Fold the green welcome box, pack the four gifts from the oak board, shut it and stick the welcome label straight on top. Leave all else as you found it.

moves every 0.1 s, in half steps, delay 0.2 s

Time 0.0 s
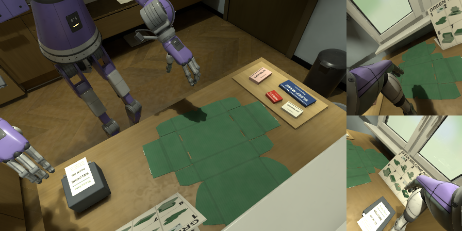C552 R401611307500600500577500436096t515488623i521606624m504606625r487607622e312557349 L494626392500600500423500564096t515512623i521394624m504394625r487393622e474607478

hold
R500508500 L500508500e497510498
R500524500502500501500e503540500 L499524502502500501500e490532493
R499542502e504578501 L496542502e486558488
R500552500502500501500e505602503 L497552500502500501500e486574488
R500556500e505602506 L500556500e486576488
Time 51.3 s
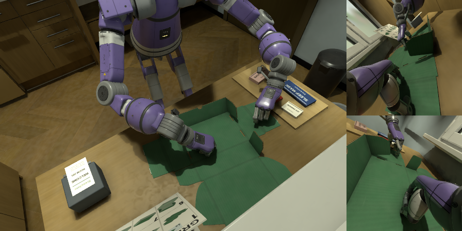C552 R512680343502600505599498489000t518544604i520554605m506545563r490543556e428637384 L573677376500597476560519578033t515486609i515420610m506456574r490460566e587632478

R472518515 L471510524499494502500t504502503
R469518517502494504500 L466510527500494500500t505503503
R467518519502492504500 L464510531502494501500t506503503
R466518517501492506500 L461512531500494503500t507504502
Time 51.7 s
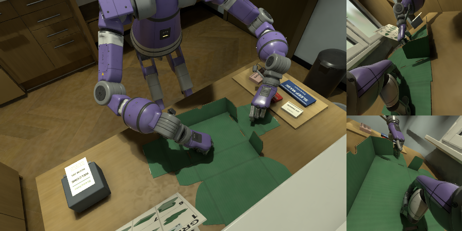C552 R509680345503600504600498492000t518544604i520554605m506545563r490543556e423637386 L568677380501597476558519579032t511485609i515420610m506456574r490460566e587631483

R465518519499494504500 L461512531500494503500t507505502
R465518519500494503500 L463512532500492503500t507505502
R469518517502494504500 L465512529t508505502
R472518515502494504500 L469512527502494501500t507505502
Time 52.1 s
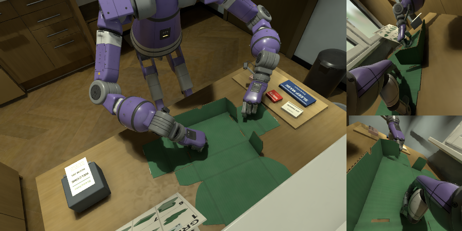C552 R504680348502600504600499496000t518544604i520554605m506545563r490543556e419637387 L562677385502597476555519581032t513485609i515420610m506456574r490460566e587631487

R476518513502494504500 L473512520
R479518512 L479512517500496503500t506505502
R484518508500498503500 L488512511t506505502
L493510507
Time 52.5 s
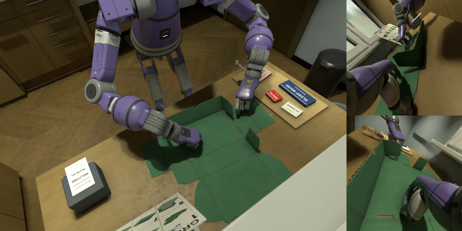C552 R499680351501600505600499500000t518544604i520554605m506545563r490543556e414637388 L556677390503597477552519584033t515486609i515420610m506456574r490460566e585632492

L498500503
L503486507501500498500
L537478521503500495500t503504501
L567476533506498495500t497499499
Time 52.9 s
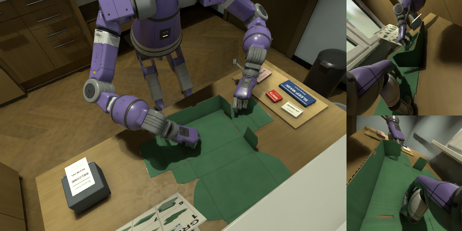C552 R499680351502600505600498501000t518544604i520554605m506545563r490543556e414637388 L555677391502597477551519584035t518487610i515420610m506456574r490460566e585632493

L555484526505498496500t495497498
L520494509t495496498
hold
hold
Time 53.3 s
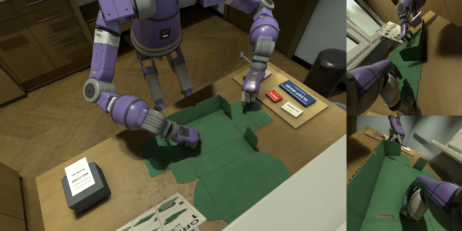C552 R499680351502600505600498501000t518544604i520554605m506545563r490543556e414637388 L564672396505598480551515585036t518489610i515420610m506456574r490460566e591622497

L487476494503512502500
L472450490504522505500
L460438487507530505500
L453444487509534504500
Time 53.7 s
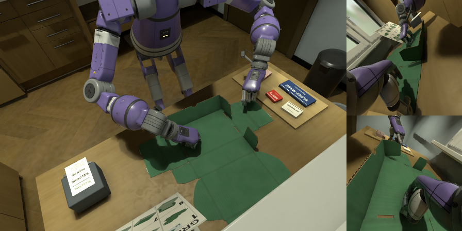C552 R499680351502600505600498501000t518544604i520554605m506545563r490543556e414637388 L563671396504598480553514584034t515486609i515420610m506456574r490460566e591622496

L452456486512538501500
L452468488514538498500
L452474488517536497500
L452478488517534497500
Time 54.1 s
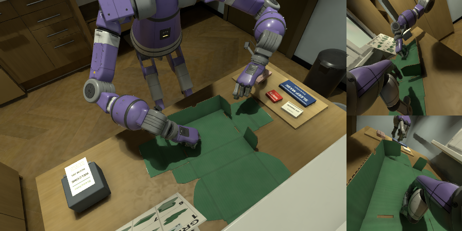C552 R499680351502600505600498501000t518544604i520554605m506545563r490543556e414637388 L554659394499599486571511570034t515486609i515420610m506456574r490460566e593622486

L452490486512530496500
R492516504 L451504483510524497500
R492508504 L459522486507514497500
R492498504 L469536488
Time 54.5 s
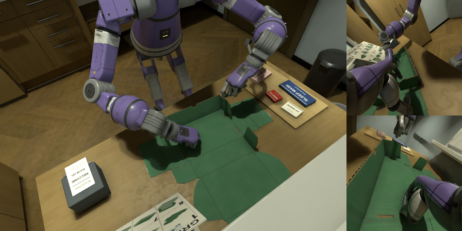C552 R499680351502600505600498501000t518544604i520554605m506545563r490543556e414637388 L544655392499600497586502551034t515486609i515420610m506456574r490460566e591626470

R493488503i503482489 L483542493
R497480500t503519486 L494540498500500500500
R500480500i504482488 L500530500
R500506500i504482487 L500492500
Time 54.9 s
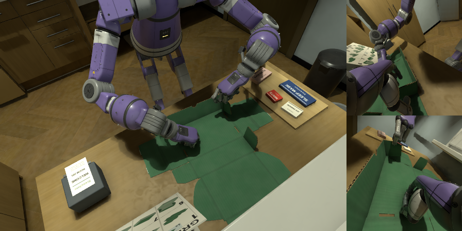C552 R497679352500600505600500501000t518543605i520553606m506545563r490543556e413637388 L537661390500600500589500545034t515486609i515420610m506456574r490460566e587630464

Rt504520485
Ri504482487
hold
hold
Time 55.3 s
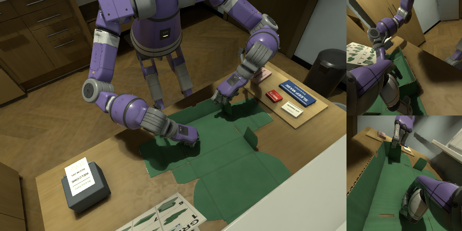C552 R497679352500600505600500501000t517543605i519552606m506545563r490543556e413636388 L537662389500600500589500545034t515486609i515420610m506456574r490460566e587630464

hold
Ri504481486
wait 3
R500492500t504521484 L502514501
R500484500 L502526501
R500486500 L502522501
R500494500
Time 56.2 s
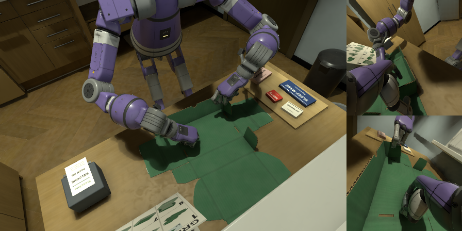C552 R497678352500600505600500501000t518543606i519552607m506545563r490543556e413636388 L538663390500600500589500545034t515486609i515420610m506456574r490460566e587630464

hold
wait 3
L499500502
L499498502
hold
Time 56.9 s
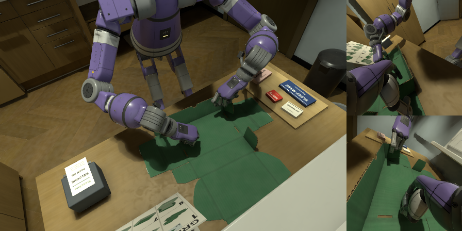C552 R497676352500600505600500501000t518543606i519552607m506545563r490543556e413636387 L538666390500600500589500545034t515486609i515420610m506456574r490460566e587631465

hold
hold
Lt501495497i501505497
hold
Lt501495498
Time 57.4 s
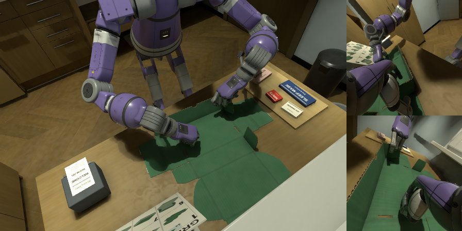C552 R498676352500600505600500501000t518543606i519552607m506545563r490543556e413636387 L538665390500600500589500545032t515485609i516421610m506456574r490460566e587631465

Lt501495499i501504499
Li501505500
hold
Lt500498500i500505500
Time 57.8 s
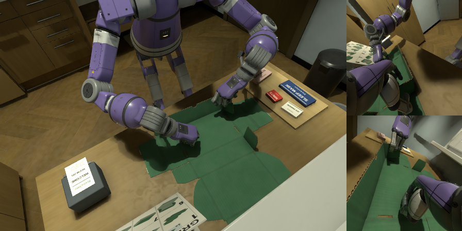C552 R498676352500600505600500501000t518543606i519552607m506545563r490543556e413636387 L538665390500600500589500545024t516480606i517426607m506456574r490460566e587631465

Li500505500
Li500505500
Lt501497500i501505500
Lt501496500i501505500
